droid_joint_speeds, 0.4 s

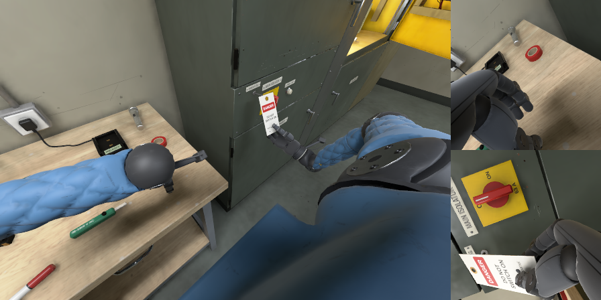R joints 31 74 -95 69 -102 -87 -22, 400 -562 76, 52 46 72, 85 -23 -47, 0, tips 17 40 123, 24 54 124, 6 52 124, -13 48 121. L joints 86 0 -93 106 -135 98 -79, 417 -97 110, 0 0 -100, -100 5 0, 34, tips 17 -21 123, 26 -72 125, 6 -72 125, -15 -73 121. Torso joints 392. Camera 109 -55 516, 52 -45 -72, -65 -76 0

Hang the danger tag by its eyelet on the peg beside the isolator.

[0.05, -0.02, 0.02, -0.05, -0.02, 0.06, 0.05, 1.00, -0.003, 0.000, 0.000, 0.000, 0.000, 0.000, 0.000, 0.000, 0.000, 0.000, 0.000, 0.000, 0.00, 0.00, 0.00, 0.00, 0.00, 0.00, 0.00, 0.64, 0.000, 0.000, 0.000, 0.000, 0.000, 0.000, 0.000, 0.000, 0.000, 0.000, 0.000, 0.000, 0.000]
